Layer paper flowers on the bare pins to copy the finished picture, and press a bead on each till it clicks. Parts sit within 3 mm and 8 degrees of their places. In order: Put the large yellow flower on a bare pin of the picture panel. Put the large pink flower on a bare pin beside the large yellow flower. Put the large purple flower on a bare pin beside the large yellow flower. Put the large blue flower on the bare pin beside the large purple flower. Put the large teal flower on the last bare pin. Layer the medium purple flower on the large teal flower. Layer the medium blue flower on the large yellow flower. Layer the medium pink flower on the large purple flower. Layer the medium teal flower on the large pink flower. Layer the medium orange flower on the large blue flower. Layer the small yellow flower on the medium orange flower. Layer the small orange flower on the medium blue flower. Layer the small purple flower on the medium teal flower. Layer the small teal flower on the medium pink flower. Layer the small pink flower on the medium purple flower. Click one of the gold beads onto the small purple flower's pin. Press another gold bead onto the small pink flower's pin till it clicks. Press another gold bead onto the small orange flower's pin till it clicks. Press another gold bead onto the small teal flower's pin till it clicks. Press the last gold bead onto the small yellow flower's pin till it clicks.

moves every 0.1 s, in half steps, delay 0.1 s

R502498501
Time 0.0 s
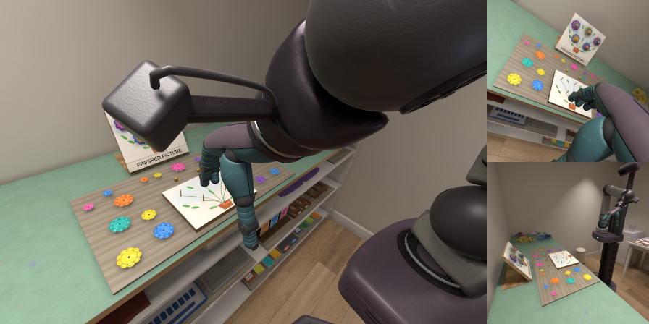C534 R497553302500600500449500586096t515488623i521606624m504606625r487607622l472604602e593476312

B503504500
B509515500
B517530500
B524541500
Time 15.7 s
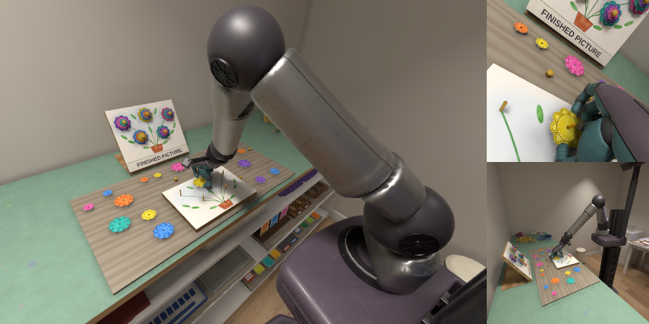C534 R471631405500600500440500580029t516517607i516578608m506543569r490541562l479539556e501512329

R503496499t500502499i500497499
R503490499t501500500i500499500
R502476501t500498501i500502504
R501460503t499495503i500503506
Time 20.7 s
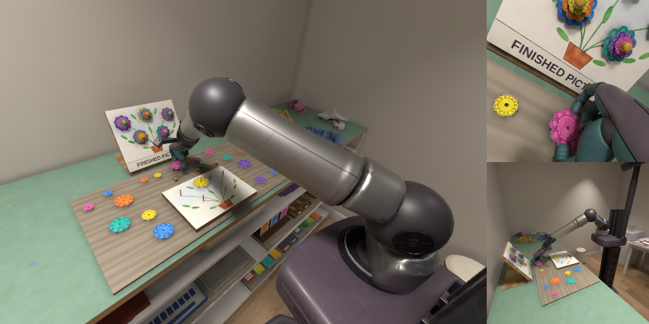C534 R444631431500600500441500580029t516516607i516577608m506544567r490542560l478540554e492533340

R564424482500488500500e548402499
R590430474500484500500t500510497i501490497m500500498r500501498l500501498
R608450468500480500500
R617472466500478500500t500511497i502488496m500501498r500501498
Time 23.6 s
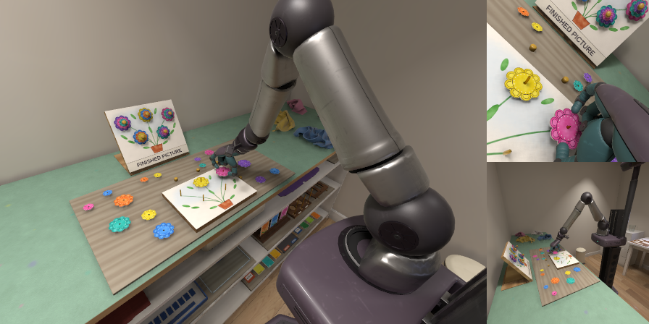C534 R490628417500600500419500558029t516517608i516578608m506545563r490543557l478541552e521504355

R503514499
R503508499
hold
hold
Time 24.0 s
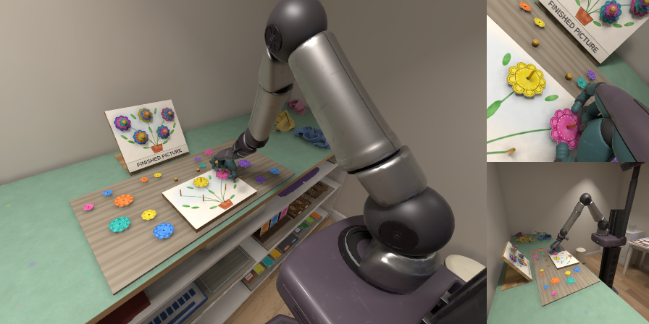C534 R490631417500600500419500558029t516517608i516578608m506545563r490543557l478541552e520506356

hold
R503496499t499505499i501494498
R503492499t500499500i500499500
R502478501t500498501i499502504
R504466502t499496503i499505507
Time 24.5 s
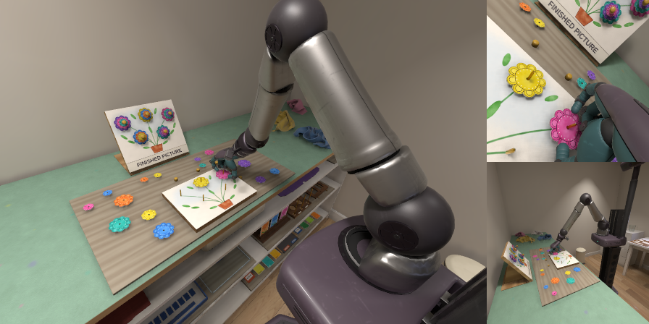C534 R490630417500600500419500558030t516516608i516578609m506545563r490543557l478541552e521505355

R510462511t499493508i499506508m500499503r500500502l500500502
R523468523t499494506i500503503m500499506r500498503l501498503
R538480547t500497504i500501501m500500506r500499503l501497504
R552490566500502500500m500500506r500497504l500499503
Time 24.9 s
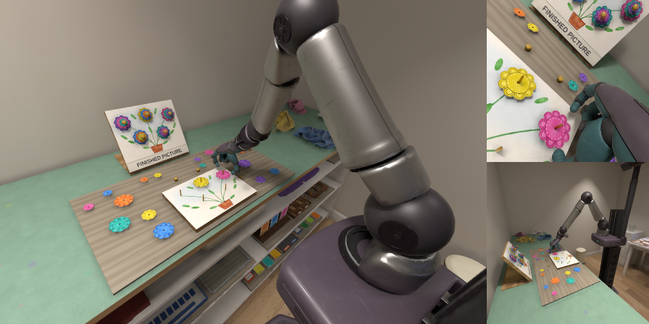C534 R493624421500600500419500558039t515509615i515583616m506544569r490542560l479539555e524502355

R564496584m500500505r500498504l500500502
R570498589500502500500l501500502
R572498590500502500500r500500502l501500502
R566500583m500500501r500500502
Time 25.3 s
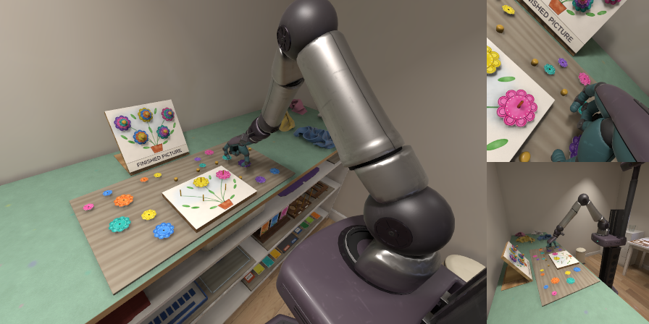C534 R504624436500600500419500559039t515510615i515584616m506544573r490540564l479539557e527507364

R552502566500502500500l500500502
R537506546r500500502
R520508524
R510510511
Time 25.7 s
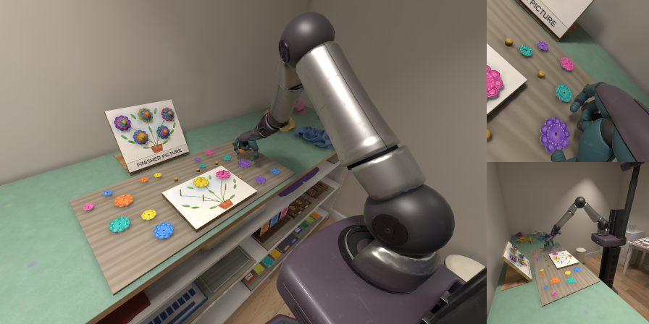C534 R511625445500600499420501560039t515510615i515584616m506544574r490540566l479539559e529511369

R504508502
R501506498
hold
hold
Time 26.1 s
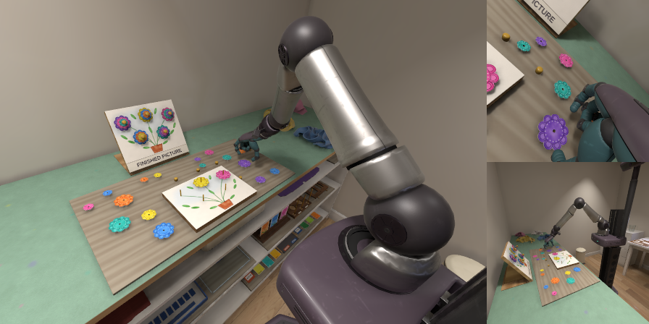C534 R511626446500600500420500560039t515510615i515584616m506544574r490540566l479539559e530512371

hold
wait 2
R499512497498500499500t499498503i500502503
R496524498497500497500
R496534498t500499502
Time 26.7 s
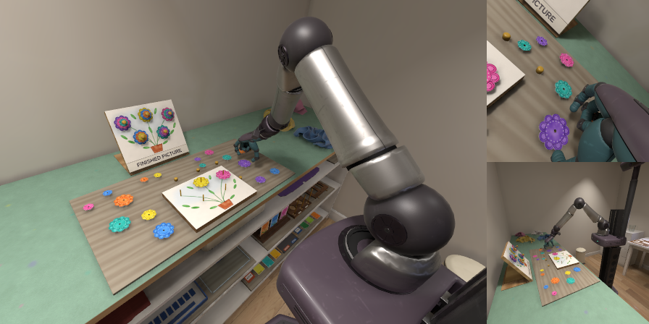C534 R511627446501600499420501560041t515508617i515585618m506544574r490540566l479539559e530512371

R498534499
R501524498
R503516499
hold
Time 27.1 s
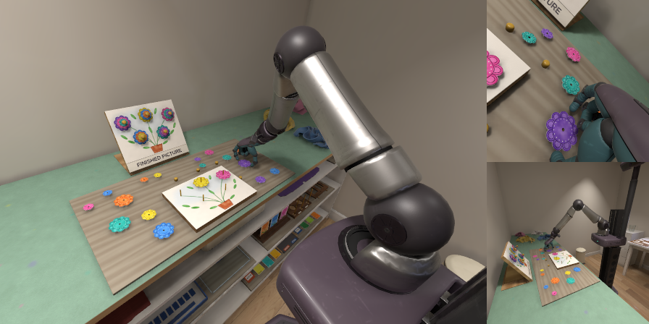C534 R511633446502600498420503560041t515508618i515586619m506544574r490540566l479539559e528516373

hold
hold
R501504498t500502497i500495493
R501510498t500504492
R501514498t500504492i501496492
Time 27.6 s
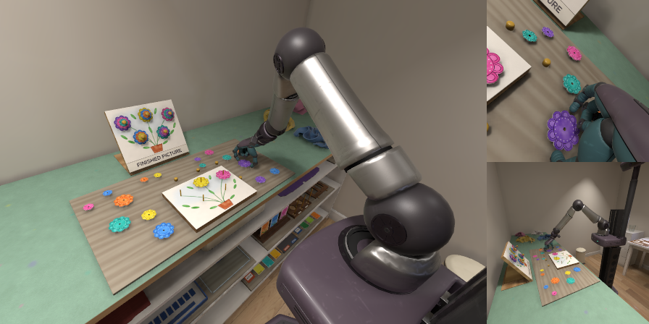C534 R511634446502600498420502560036t515511615i515581613m506544574r490540566l479539559e528517374

R503512499t500504493i501496494
Rt501505495i501496496
Ri501495498
Rt500502500i500499500
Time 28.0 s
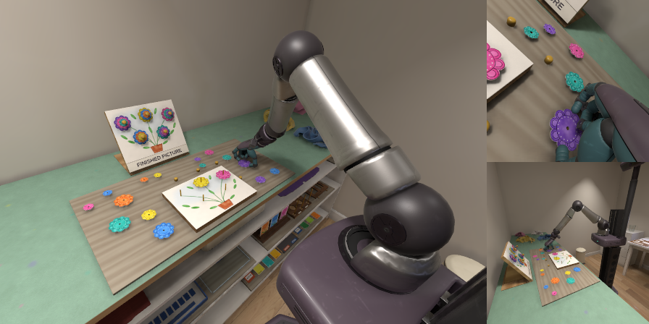C534 R511636446502600498420502560030t516515607i516578608m506544574r490540566l479539559e528518374

R501502498t499503501i500496500m500500498r500501498l500500499
Rm500500497r500500497l501501498
Rt500504499i500496499m500500497l501500497
Rt501505498m500500497r500500497l500501498
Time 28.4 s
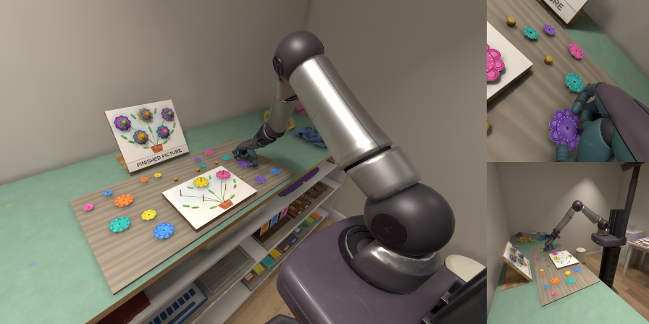C534 R511636446502600499420502560030t515515608i516577608m506544572r490540564l479539558e528518374

hold
R501498498
R501490498
R501478498501500503500
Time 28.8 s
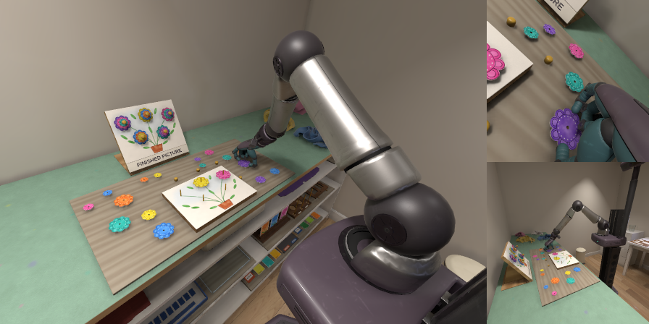C534 R511636446502600498420502560029t516516607i516578608m506544570r490540562l478540556e528518374

R502464496503500503500
R493446486
R481430474
R458424451
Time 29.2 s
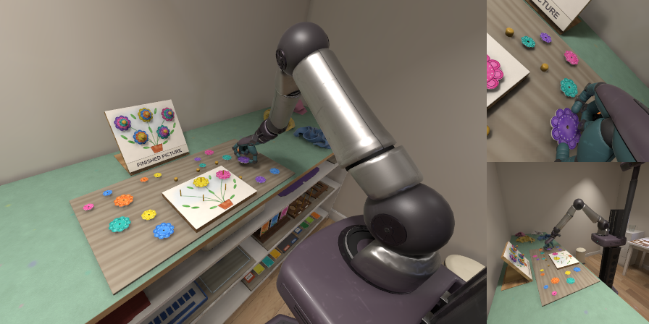C534 R509628444500600500420500560029t516517607i516578608m506544569r490540562l478540556e529512370

R442430433500498500500
R429450417
R425472411500498500500
R420488408500498500500
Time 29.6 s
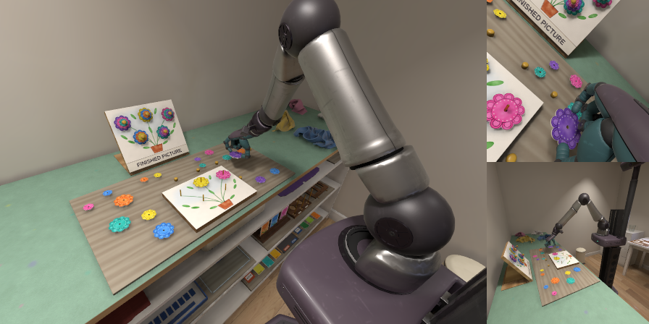C534 R500618434500600500419500559029t516517607i516578608m506544569r490540562l478540556e527504360

R420496408500496500500t499503499i501495498m500500499r500501499l501500499
R421498407
R422498407
R422498407500498500500
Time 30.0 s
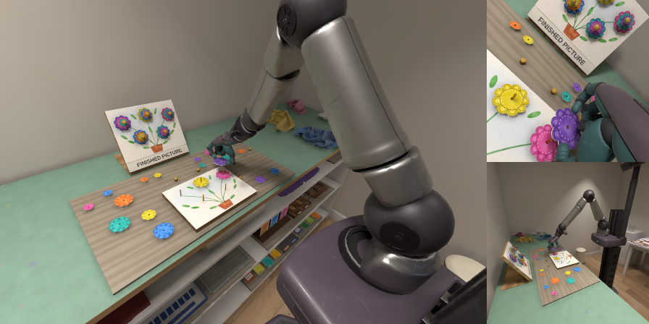C534 R484618416500600500418500558029t515517607i516578607m506544569r490541561l479540555e523498348

R422498407
R421498407500496500500e478492449
R422498409e478494451
R425500413e479498454
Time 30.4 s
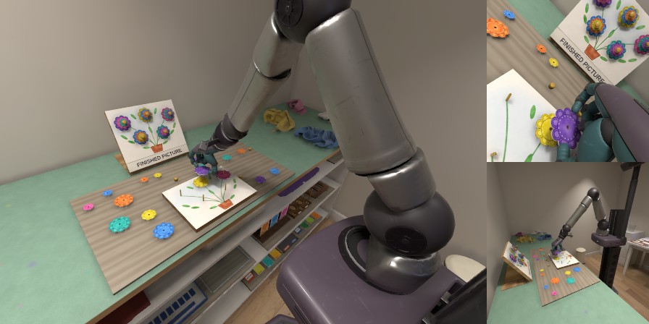C534 R470617400501600500418500557029t515517607i516578607m506544569r490541561l479540555e520496339

R431500418499498502500e483498460
R446502433e485502469
R462504453e485504478
R481508474
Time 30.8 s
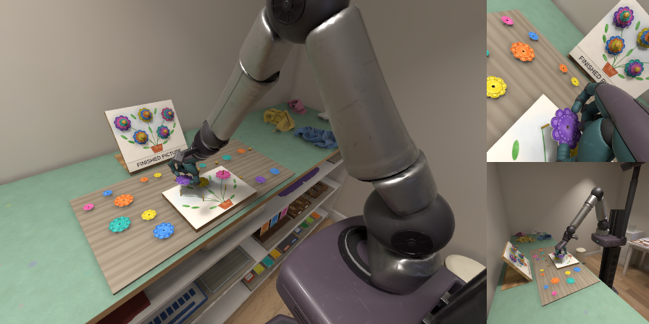C534 R459618388500600500417500556029t515517607i516578607m506544569r490541561l479540555e517496333

R493510491
R499510497
R503506499
hold
